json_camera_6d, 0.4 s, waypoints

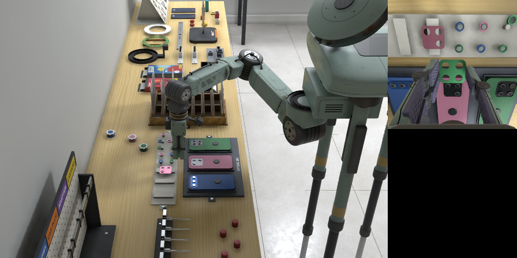R -53 78 1769, 0 83 55, 0 -55 83, 42. Base. Camera 1120, -1 -83 -55
{"arm": {"position": [-0.053, 0.078, 1.769], "rotation": [-1.000, -0.005, 0.000, 0.003, -0.555, 0.832], "gripper": 0.042}, "base": [0.000, 0.000, 0.000]}

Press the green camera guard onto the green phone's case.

{"arm": {"position": [-0.006, 0.032, 1.850], "rotation": [-1.000, 0.000, 0.004, 0.003, -0.557, 0.830], "gripper": 0.038}, "base": [0.000, 0.000, 0.000]}
